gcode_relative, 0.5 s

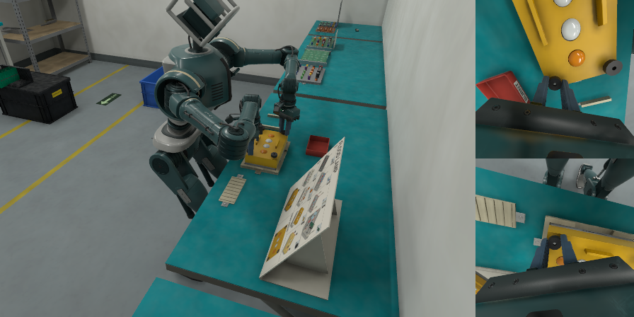R 280 -96 75, 1 0 -100, -43 90 -1, 24. L 380 95 78, 0 -2 -100, -86 52 -1, 24. Base. Camera 583 -1194 826, -25 78 -57, 95 32 2

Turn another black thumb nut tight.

T1 G91 G1 X0.2 Y-0.3 Z-0.3 A0.5 B0.2 C-58.7 S20.6
T2 G91 G1 X-0.6 Y-0.3 Z-0.1 A0.5 B-0.6 C-59.7 S20.6
